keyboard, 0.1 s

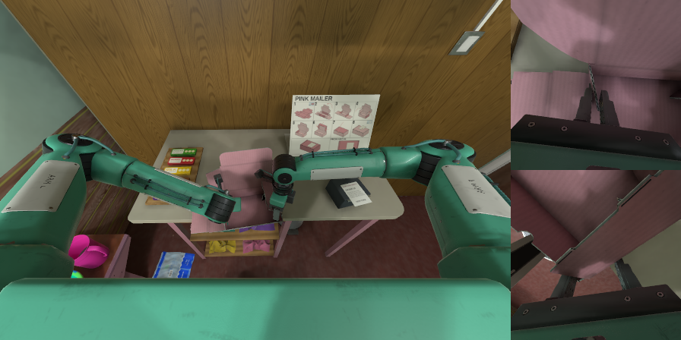R 91 593 298, 2 99 -14, 40 12 91, 58. L -111 617 339, -6 85 53, 100 3 6, 13. Base. Head 0 50. Camera 1508, 0 77 64, 100 0 0

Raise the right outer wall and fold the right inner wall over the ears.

R> d2 f1 s1 e4 L> x13
